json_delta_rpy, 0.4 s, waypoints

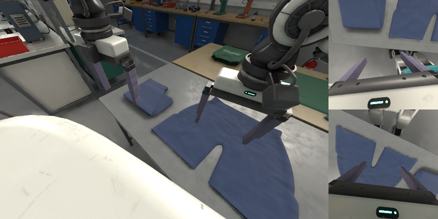R 372 -16 250, 0 0 -100, 0 100 0, 128. L 308 315 290, 0 0 -100, 0 -100 0, 128. Base. Head 31 49. Camera 137 39 532, 56 34 -75, 51 -86 0

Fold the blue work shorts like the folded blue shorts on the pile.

{"right": {"position": {"x": -0.2, "y": 0.7, "z": 0.0}, "rotation": {"roll": -0.1, "pitch": 0.0, "yaw": 0.0}}, "left": {"position": {"x": -1.0, "y": 1.3, "z": -0.6}, "rotation": {"roll": -0.1, "pitch": -0.2, "yaw": 0.0}}, "base": {"forward": 24.3, "left": -1.6, "turn_left": -6.1}}
